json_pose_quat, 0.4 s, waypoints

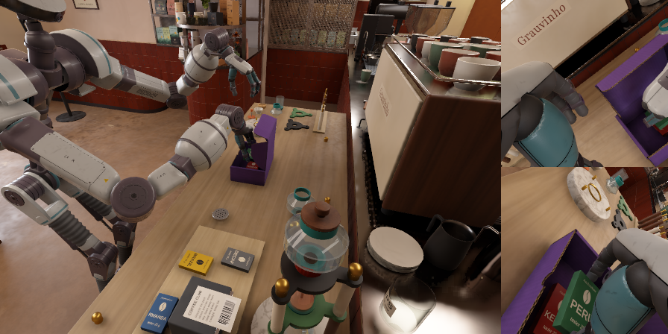R 739 214 89, 33 -5 -94, 13 99 0, 54, tips 21 8 153, 21 110 155, 9 55 79. L 684 380 303, 9 0 -100, -96 27 -9, 68, tips 22 -14 153, 30 -102 154, 6 -102 155. Base. Camera 853 -775 693, -9 82 -57, 99 12 1
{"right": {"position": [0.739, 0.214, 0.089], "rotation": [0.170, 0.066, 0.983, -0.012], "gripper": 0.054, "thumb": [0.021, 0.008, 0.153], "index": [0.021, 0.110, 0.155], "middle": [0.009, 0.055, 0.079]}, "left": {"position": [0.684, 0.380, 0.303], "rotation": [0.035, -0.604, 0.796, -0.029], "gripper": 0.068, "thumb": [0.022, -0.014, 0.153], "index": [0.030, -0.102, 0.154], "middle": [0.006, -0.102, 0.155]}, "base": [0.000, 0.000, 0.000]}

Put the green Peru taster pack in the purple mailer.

{"right": {"position": [0.747, 0.214, 0.045], "rotation": [0.173, 0.067, 0.983, -0.008], "gripper": 0.039, "thumb": [0.022, 0.019, 0.153], "index": [0.022, 0.100, 0.156], "middle": [0.009, 0.054, 0.079]}, "left": {"position": [0.683, 0.380, 0.304], "gripper": 0.069, "middle": [0.006, -0.102, 0.154]}}
